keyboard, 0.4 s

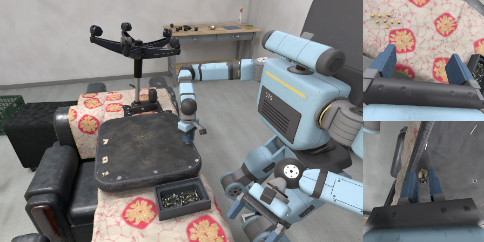R 30 653 874, 0 100 0, -67 0 -74, 22. L 163 525 331, -62 64 -45, -59 0 81, 94. Camera 753, 0 54 84, 100 0 0

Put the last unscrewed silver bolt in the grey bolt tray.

R> e39 x22
